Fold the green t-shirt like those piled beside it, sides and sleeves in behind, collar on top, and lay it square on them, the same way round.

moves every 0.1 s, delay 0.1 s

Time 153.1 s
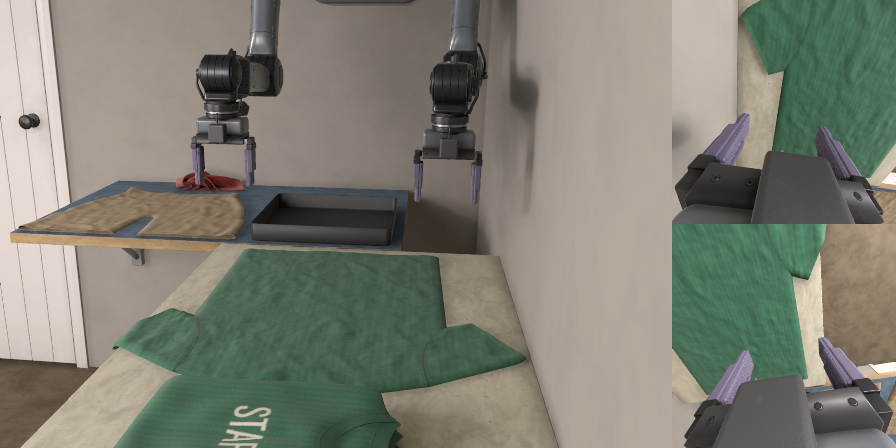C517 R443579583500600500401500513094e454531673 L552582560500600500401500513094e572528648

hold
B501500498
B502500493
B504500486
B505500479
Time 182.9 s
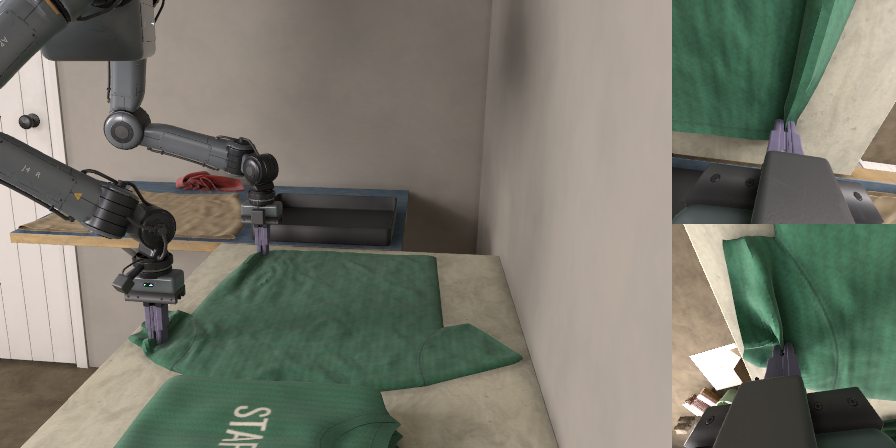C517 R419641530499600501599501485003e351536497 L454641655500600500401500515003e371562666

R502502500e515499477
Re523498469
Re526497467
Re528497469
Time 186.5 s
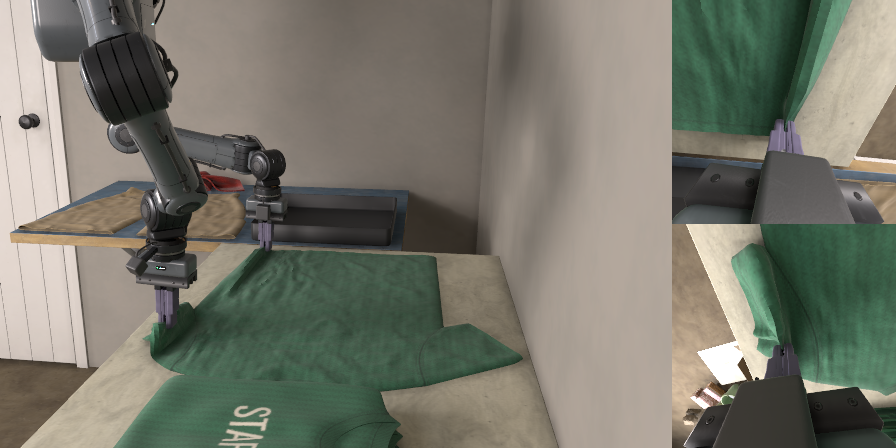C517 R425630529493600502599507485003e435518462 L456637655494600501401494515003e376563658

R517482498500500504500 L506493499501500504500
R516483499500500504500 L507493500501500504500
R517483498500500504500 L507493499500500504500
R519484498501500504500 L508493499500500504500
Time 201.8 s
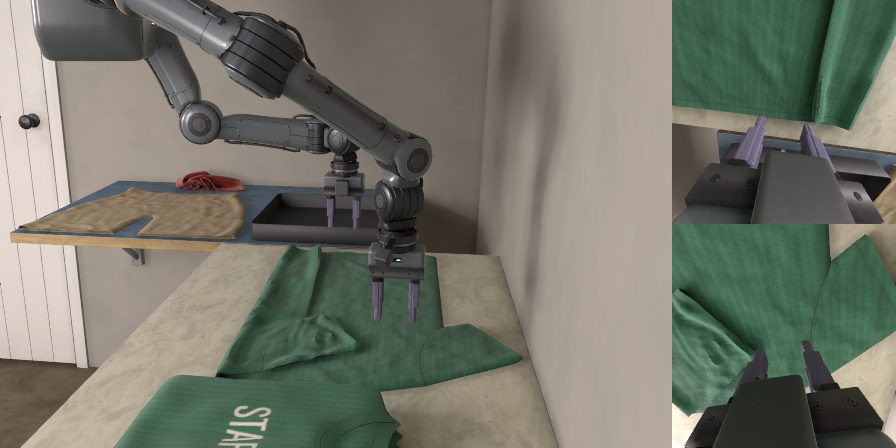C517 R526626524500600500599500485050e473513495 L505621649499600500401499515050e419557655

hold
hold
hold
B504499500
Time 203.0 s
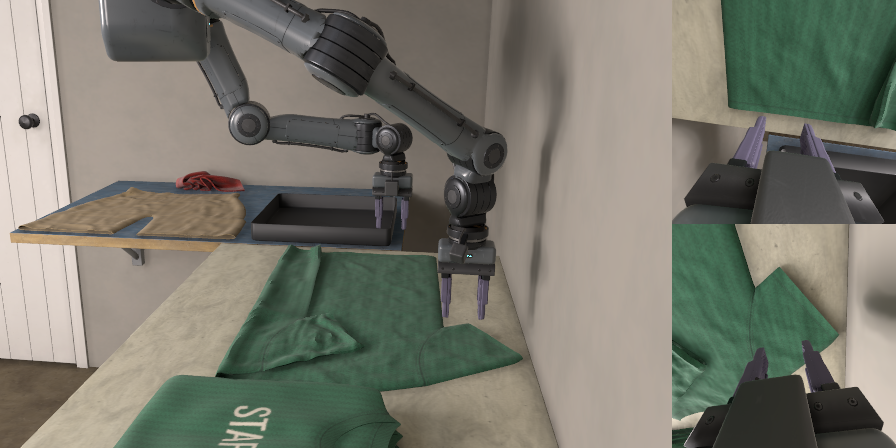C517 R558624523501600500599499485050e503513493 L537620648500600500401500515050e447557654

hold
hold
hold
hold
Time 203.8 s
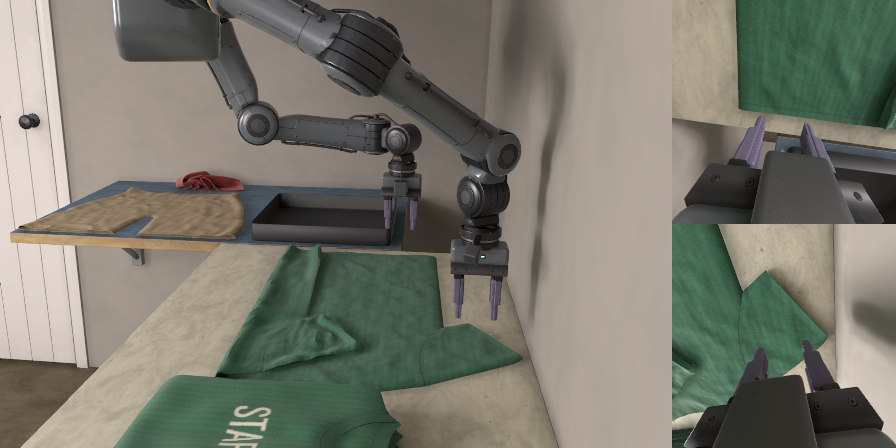C517 R561625522500600500599500485050e508513493 L539621647500600500401500515050e453557654

R502502498500500500497 L507502498500500500496
R503504496 L511504498
R504506496500500500494 L513506497500500500494
R504507496 L514507496
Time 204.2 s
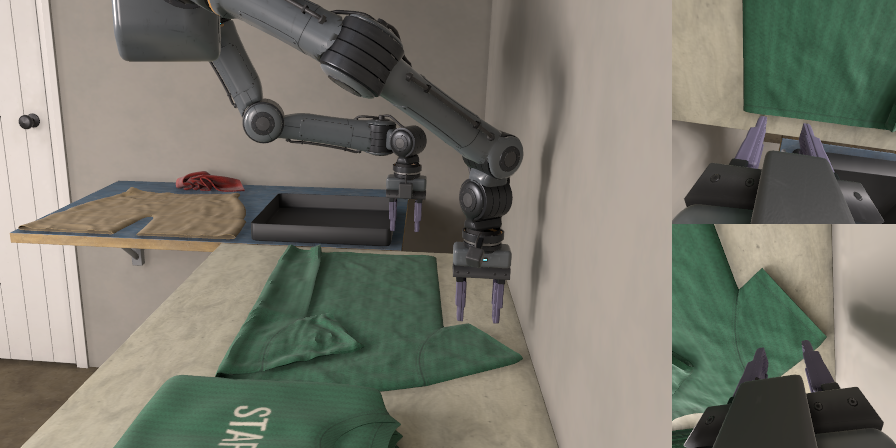C517 R562626521500600500599500485050e509513494 L543622647500600500401500515044e456556655

R503507496 L514508496500500500497
R502507495 L514509497
R502508496500500500496 L514510496
R502509498 L513511496
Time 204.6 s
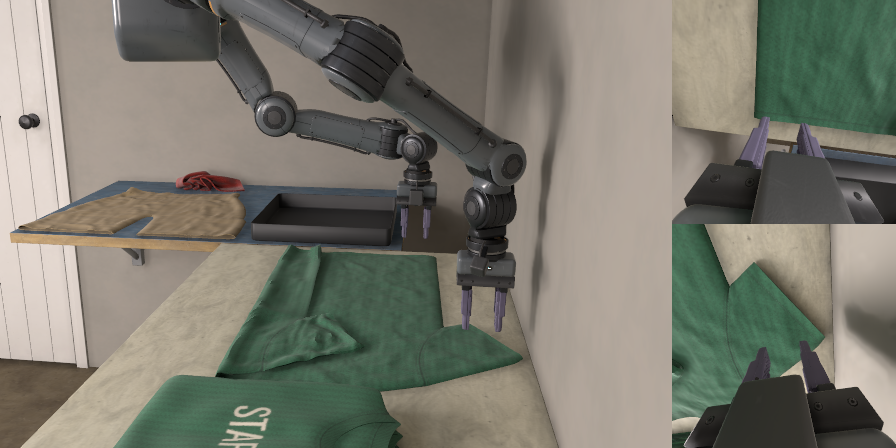C517 R564629519500600500599500484040e509515496 L549626645499600500401499515041e464552656

R502509498 L511512497
R502508498 L508514498
R501508498 L506514498
R500507499 L504511499
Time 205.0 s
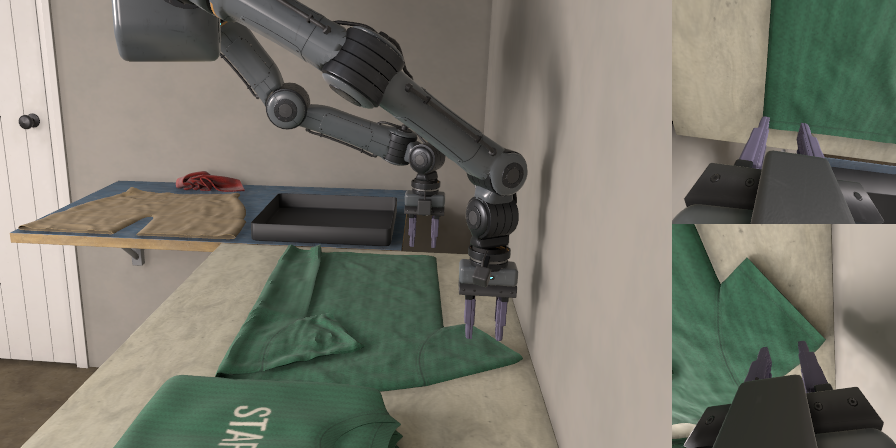C517 R565633519500600500599500484040e509517499 L554632644499600500401499515041e471547656

R500505500 L502508500
hold
L500501500
L500500500
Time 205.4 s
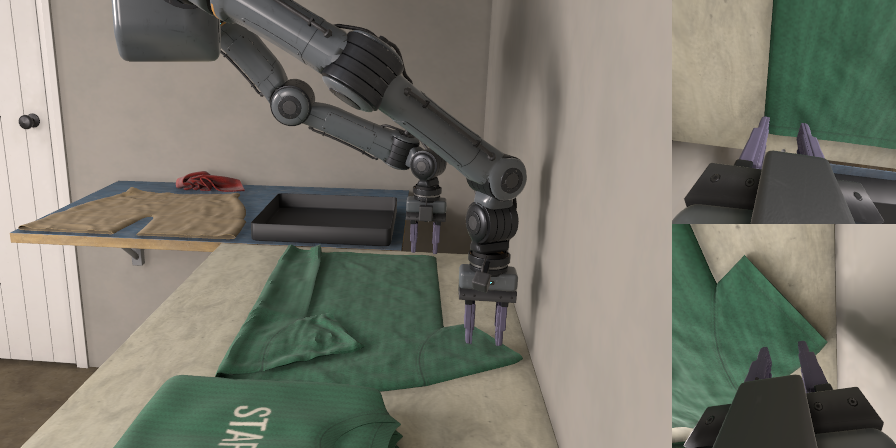C517 R565635518500600500599500484040e509519501 L554635644500600500401500515041e474545656

hold
R500501500
R501503500 L500503500
R503505499 L500506501
R504507499 L500507501500500499500
R504508499 L499508501
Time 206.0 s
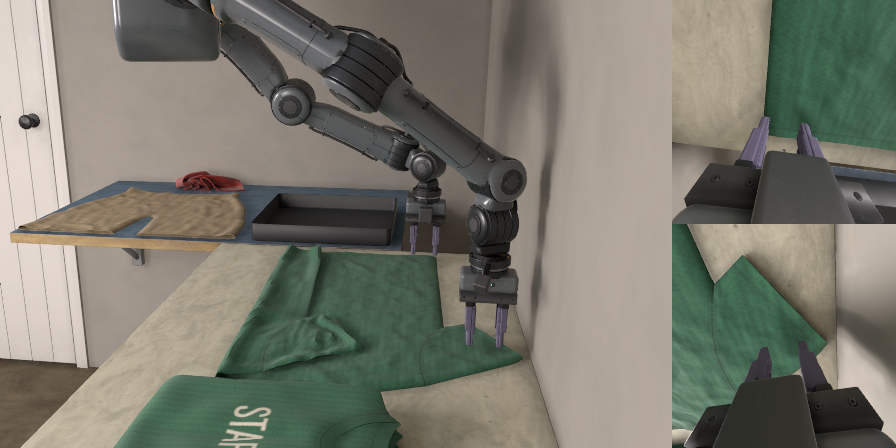C517 R566636518500600500599500484040e510520505 L554636644500600500401500515041e474545656

R503508499 L498508501
R502507499 L500506500
R502504500500499500500 L501503500
hold
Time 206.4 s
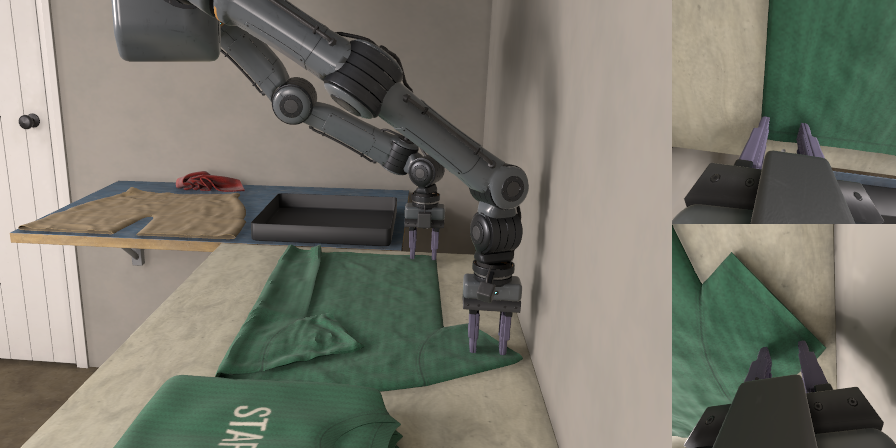C517 R567639518500600500599500484040e510522509 L554639644500600500401500515041e475544656

hold
hold
hold
R500501500 L500502500
L500503500
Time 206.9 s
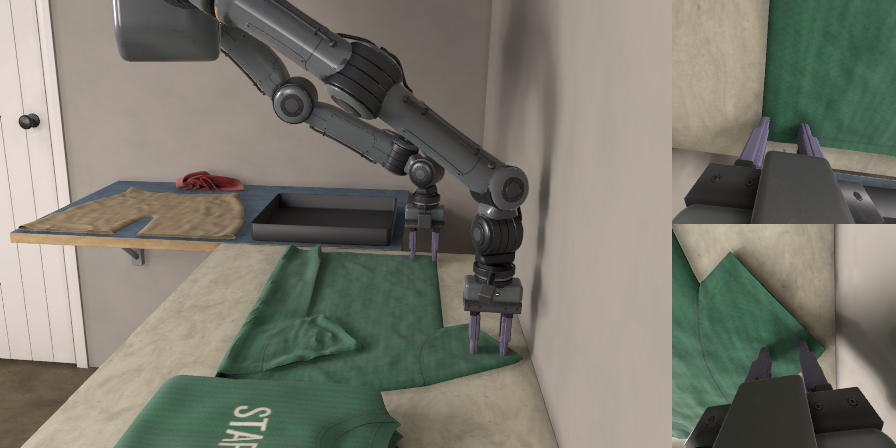C517 R567640518500600500599500485040e510523510 L554639644500600500401500515041e475544656

R500502500 L500503500500500500497
R500502500 L500503500
R500502500 L500503499
R500502500 L499503499500500500508
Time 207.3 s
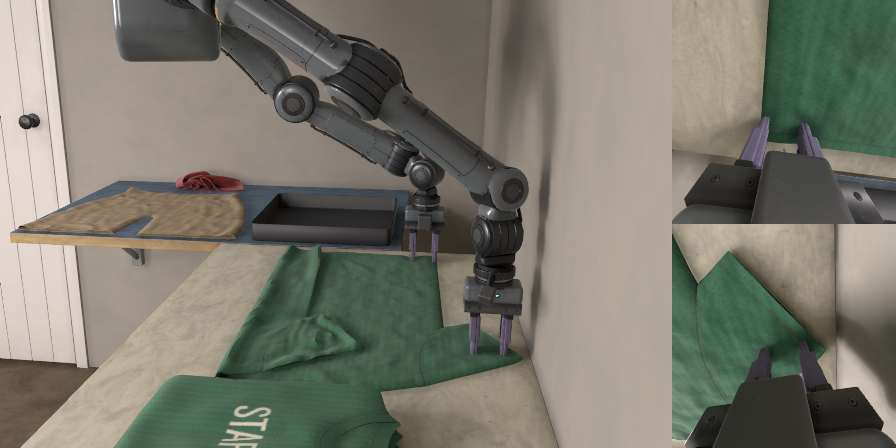C517 R567640518500600500599500485040e510523512 L554641644500600500401500515041e477543655

hold
R499502500500500500495 L499503500500500500496
R498502500 L498503500
R497501500500500500490 L496503500500500499490
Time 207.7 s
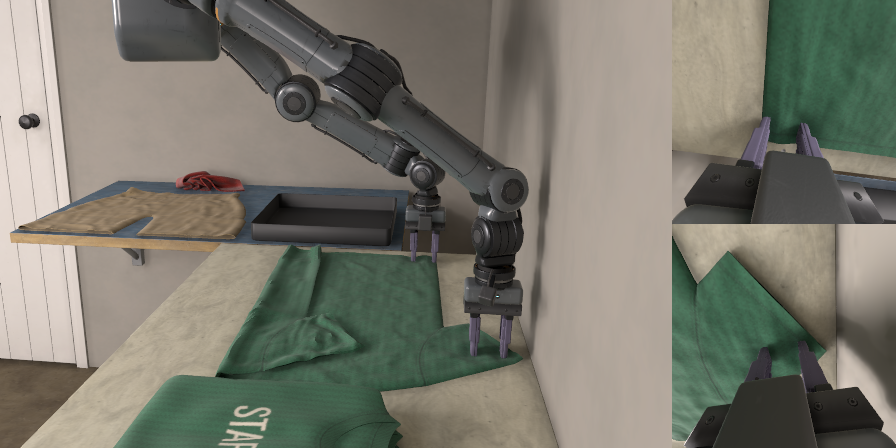C517 R567641518500600500599500485040e510523512 L555641644500600500401500515040e477543655

R496501500 L495503500
R495502500500500500490 L495503500499500500490
R496502500500500500493 L496503500499500500494
R496502500500500501490 L495504501500500500490
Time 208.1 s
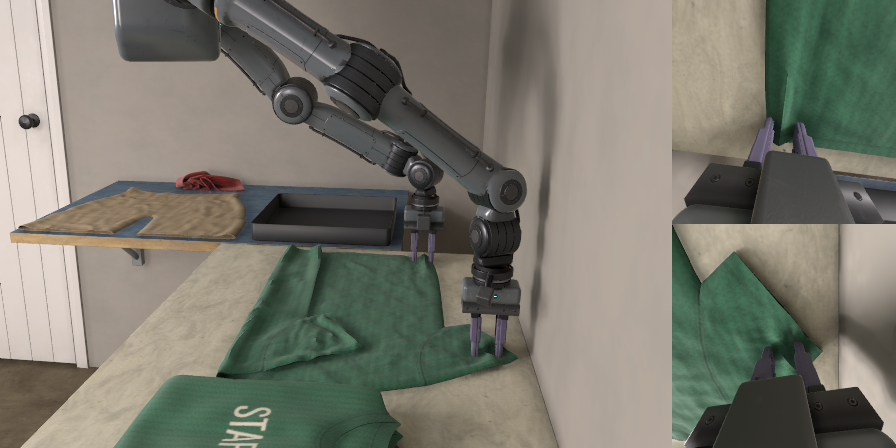C517 R566641518500600500599500485030e509523510 L554640644501600500401501515029e475544656

R496501500 L494504501
R496502500500500500495 L495503501500500500496
R495502500 L494504501
R495502500499500500495 L494504501500500501495
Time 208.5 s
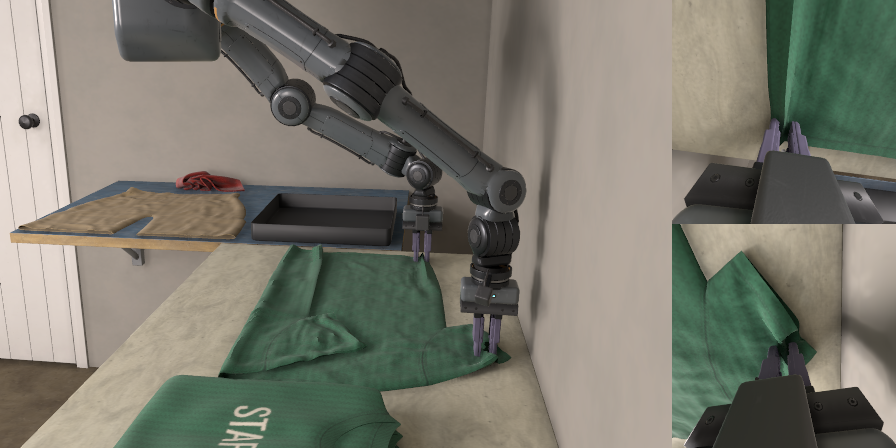C517 R565641518500600500599500485015e509523508 L553640644501600500401501515015e473545656

R495502500 L493504501
R495502500500500501497 L494504501500500500497
R495503500 L493504501
R495503501500500500495
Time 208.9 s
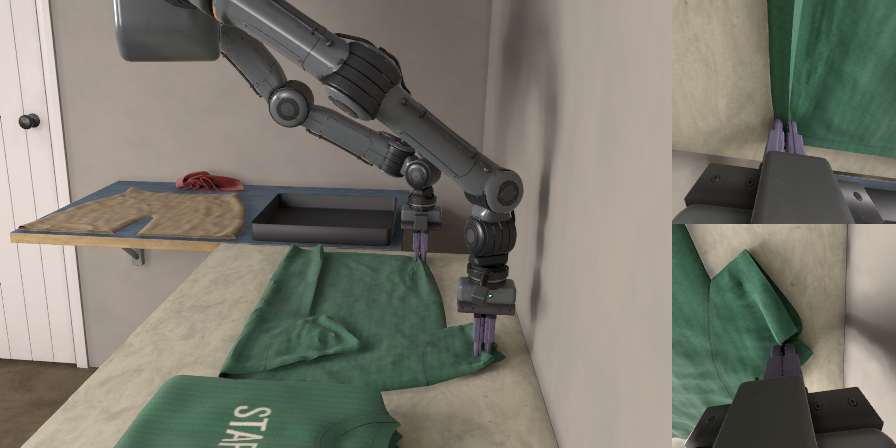C517 R564641518500600500599500485005e509523507 L552640645501600500401501515007e472547657

R494502501 L494504501500500501495
L493504501
R496503500
hold
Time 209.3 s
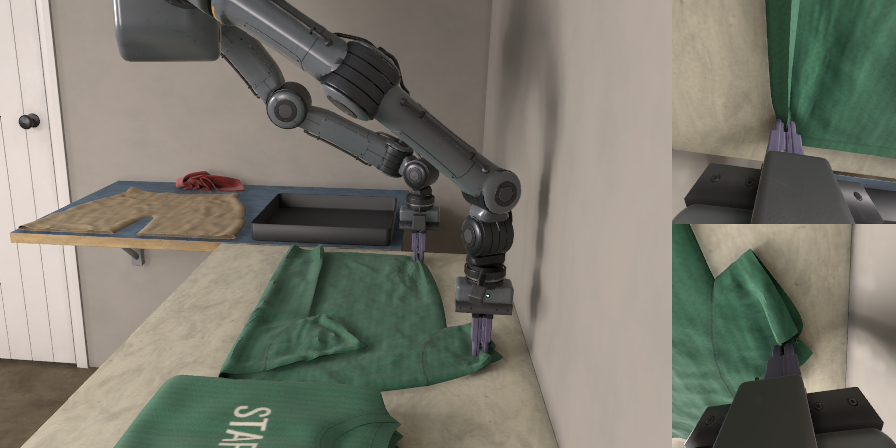C517 R563641518500600500599500485003e508522505 L551640645501600500401501515004e471547657

hold
L495505500
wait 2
R495501500 L495504500500500500500
R494497500500500499500 L494503500500500499500
R493493500500500498500 L494501501499500498500
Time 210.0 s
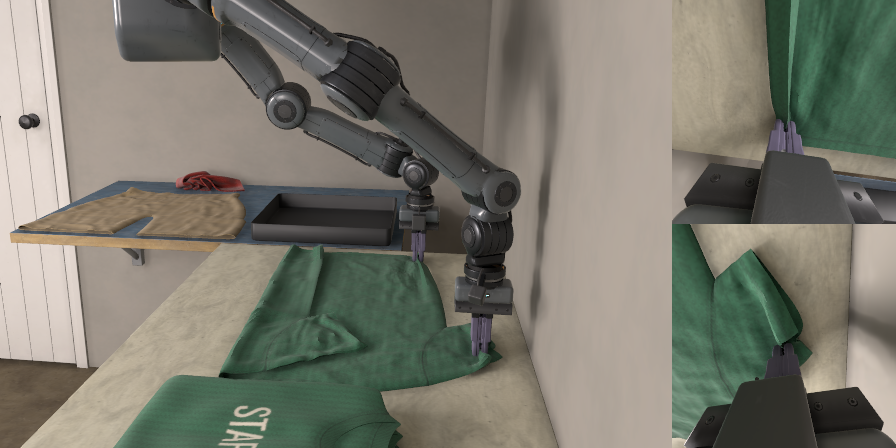C517 R563640519500600500599500485003e508522504 L551640645501600500401501515004e471548657

R493488500500500498500 L495499501499500498500
R492485501500500497500 L496497501500500497500
R491482501499500496500 L496495500500500496500
R487479501499500495500 L495494500499500495500
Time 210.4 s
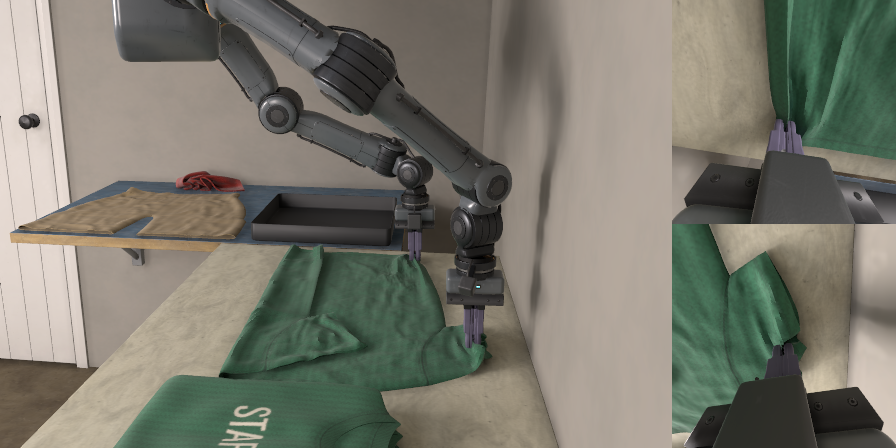C517 R560636519504600499599496485003e506519494 L549640645505600500401505515004e466551659

R485478502500500495500 L495494501499500495500
R483479502500500495500 L495493501499500495500
R482479502499500495500 L495493500499500495500
R481480503499500495500 L494494501499500494500
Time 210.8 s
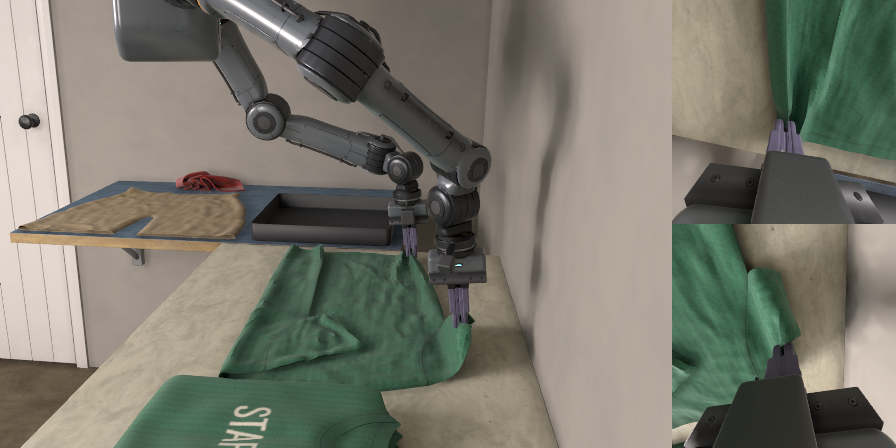C517 R552625519513599498598487485003e499512478 L547636645513599498402513515004e456556662

R480482503500500495500 L493494501499500494500
R478483502500500495500 L493494501500500495500
R477484502499500495500 L494494501500500495500
R478486503499500495500 L493495501499500494500
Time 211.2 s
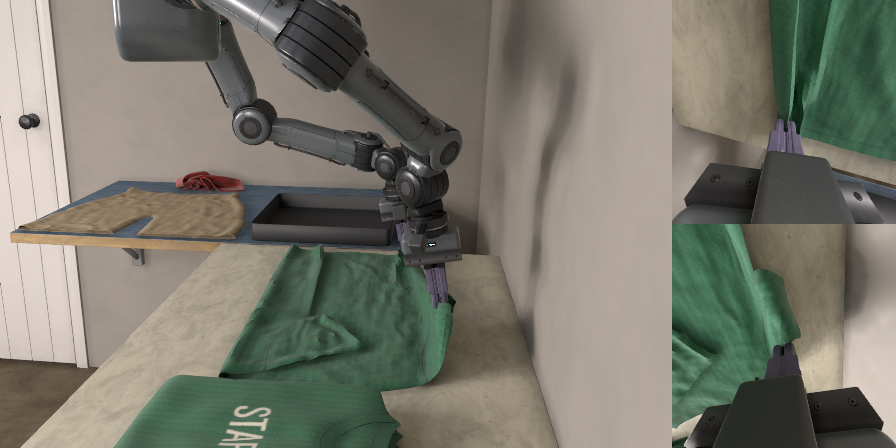C517 R544618520520598497597480486003e494508471 L544634645520598498403520515004e449558664

R477488503499500495500 L492496502499500494500
R475490503500500495500e488492487 L492497501499500495500
R474491503500500495500 L493496500499500495500
R475493503499500494500 L492497501499500495500
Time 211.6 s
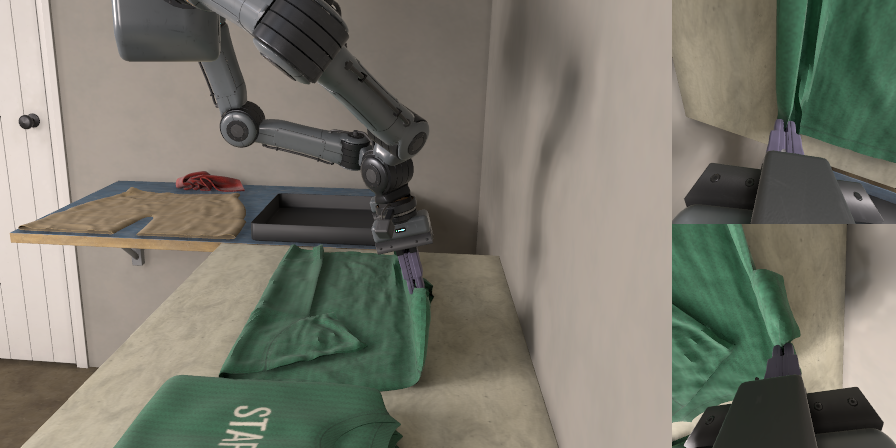C517 R532611522528596496595472486003e487504464 L540632646529596496405529515004e439560668

R475496503499500494500 L492498501499500494500
R475498503499500495500 L492499502500500494500
R475500503499500495500 L492499501500500495500
R475502504500500494500 L492499501499500495500
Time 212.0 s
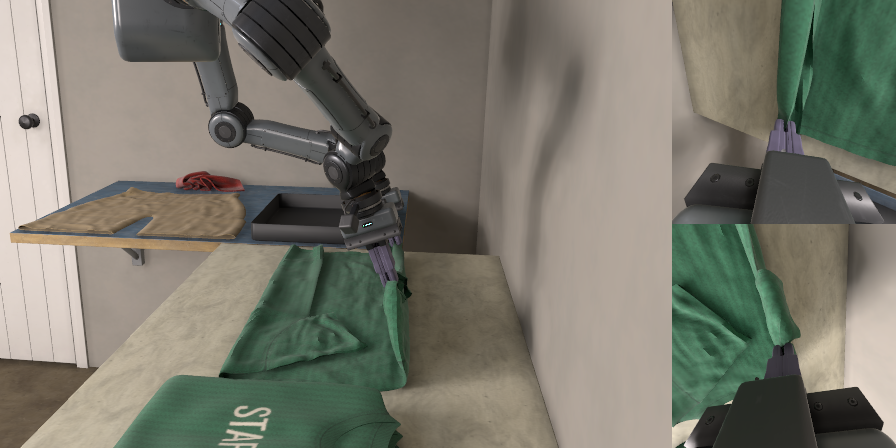C517 R522610523535594495593465486003e483504461 L537631646535593495408536514004e433561671

R474504503500500494500 L492500501499500494500
R475505503500500495500 L492502501499500494500
R476507504499500495500 L493501500499500494500
R478509503499500494500 L493502501499500495500
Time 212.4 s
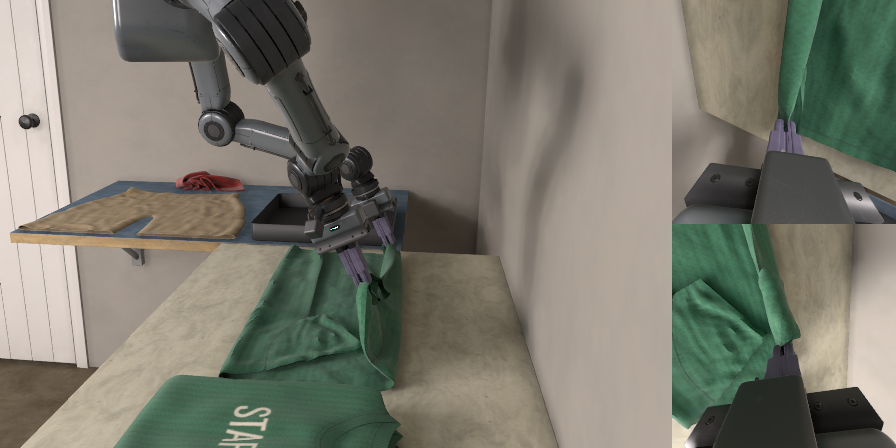C517 R510611525543590494589457486003e476507458 L533631647544590494411544514004e425560677

R478510503500500494500e504512507 L493503501500500495500
R480512502500500494500e510518513 L493503501500500494500
R482514502499500494500e509527518 L494503501499500494500
R482515502499500494500e504533521 L494504501499500495500
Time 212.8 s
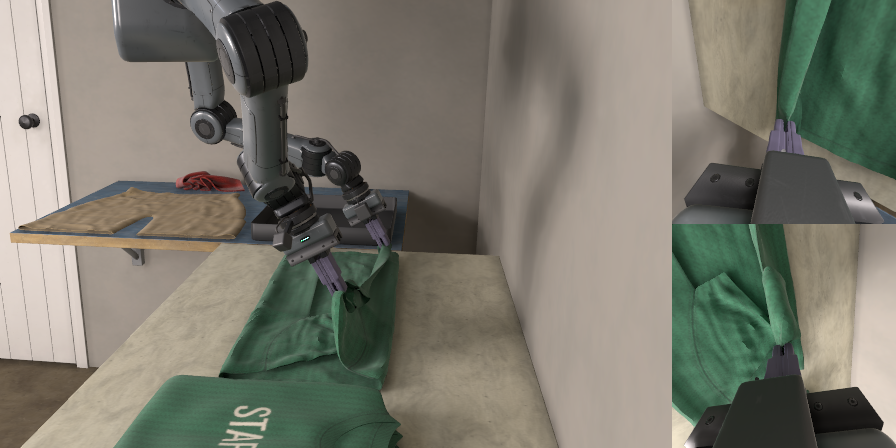C517 R500617526550587494586450487003e478514463 L530632647551586493415551513004e420559680

R483517502499500494500e499536522 L494505500499500495500
R485518501499500494500e492536521 L494506500499500494500
R485519502499501494500e486535519 L495505501500500494500
R487518502499501494500e483530516 L496505501500500495500
